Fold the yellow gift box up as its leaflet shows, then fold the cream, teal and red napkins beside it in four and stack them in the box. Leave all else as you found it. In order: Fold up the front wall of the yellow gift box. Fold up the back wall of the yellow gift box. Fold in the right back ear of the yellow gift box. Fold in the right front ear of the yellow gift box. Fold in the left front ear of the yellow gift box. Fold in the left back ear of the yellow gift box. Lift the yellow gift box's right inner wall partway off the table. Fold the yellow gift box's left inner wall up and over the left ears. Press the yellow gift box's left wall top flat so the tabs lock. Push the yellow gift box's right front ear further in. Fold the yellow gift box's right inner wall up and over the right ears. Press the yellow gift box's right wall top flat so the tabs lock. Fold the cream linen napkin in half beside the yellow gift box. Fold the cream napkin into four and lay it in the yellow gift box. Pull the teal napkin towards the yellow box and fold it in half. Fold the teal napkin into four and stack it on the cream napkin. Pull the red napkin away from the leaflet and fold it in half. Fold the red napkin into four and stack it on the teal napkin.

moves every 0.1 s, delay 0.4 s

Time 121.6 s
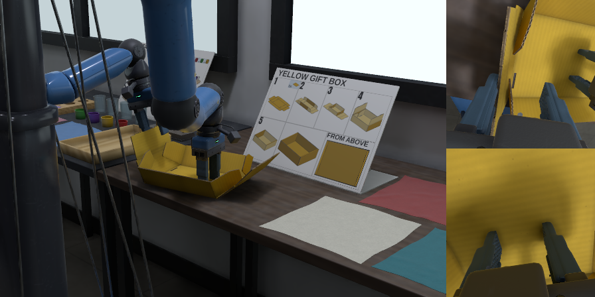C517 R493643626500600500549500587051e477573549 L456616647525597494584475452050e385574595

L500504502500500502493
L499505503504500507500
L497507504507500513493
L496508505508500514500
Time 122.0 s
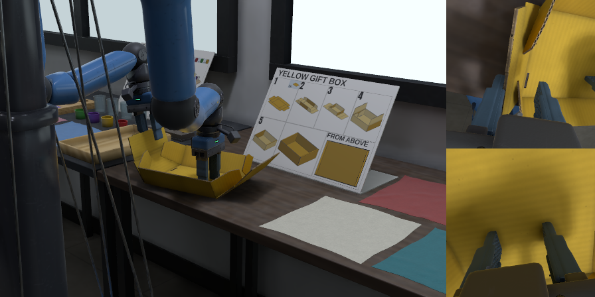C517 R493643626500600500549500587051e477573549 L453619649517598490585480451037e388574598

L495510505508500514493
L495511505507500514500
L496513504507501513493
L497514504507501513500
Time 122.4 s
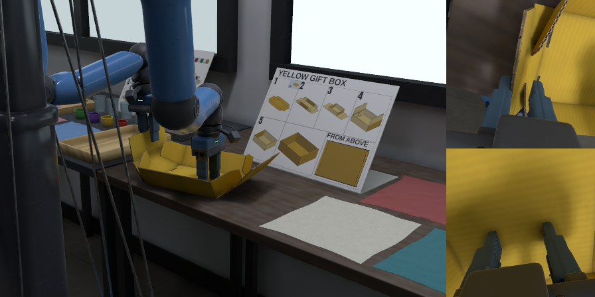C517 R493643626500600500549500587051e477573549 L451620650504600498587496450024e389574599

L497515504507500512497
L498516503507500512500
L499516503506500511500
L500511502504500506500
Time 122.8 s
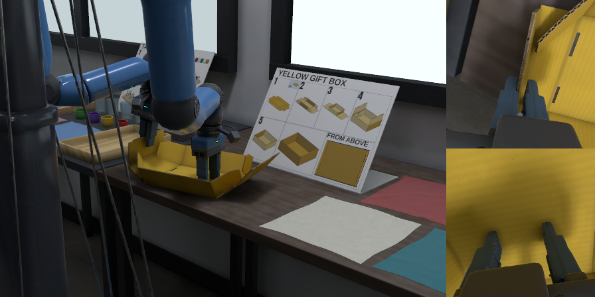C517 R493643626500600500549500587051e477573549 L449624651483598510585519451011e392574601

hold
hold
hold
L500498502496500494506
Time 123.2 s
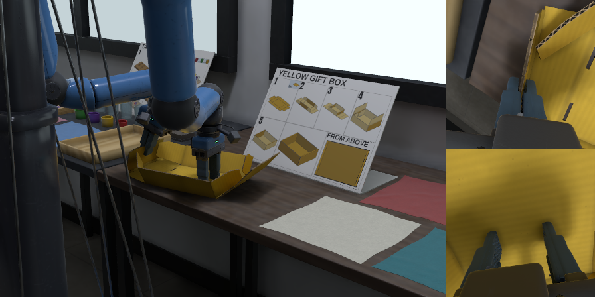C517 R493643626500600500549500587051e477573549 L447630652468593518581537454007e396574603

L499495502492500488505
L498494503492501485500
L499494503492501485508
L499495502491500485500
L499496502491500485510
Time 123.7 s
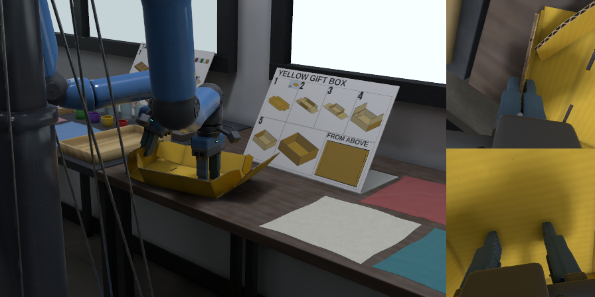C517 R493643626500600500549500587051e477573549 L447631652468593519581537454007e396574602

L499496502492500486500
L499494502493500486507
L500487501497500490500
L501481500502499495507
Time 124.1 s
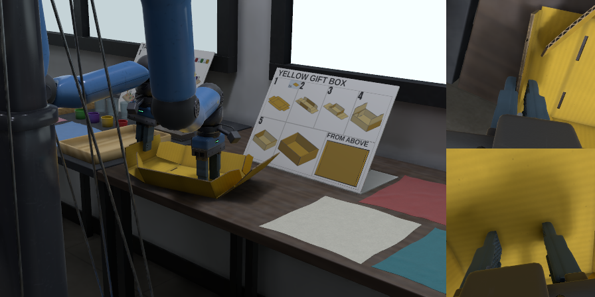C517 R493643626500600500549500587051e477573549 L446627653492600505586509450012e390574599

L500478500504499497500
L497479502504499497507
L491485506505499497500
L485492510505499497507
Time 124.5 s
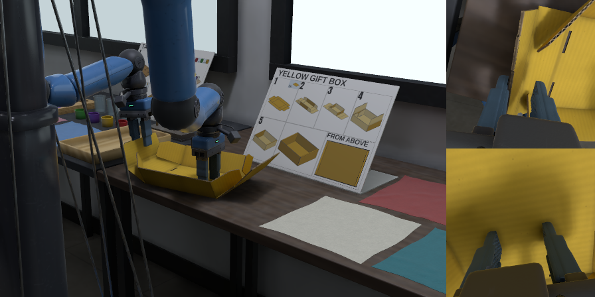C517 R493643626500600500549500587051e477573549 L446625653511599495586488450029e386574596

L482498513504499497500
L483501513504500498500
L490502508503500499500
L497501503
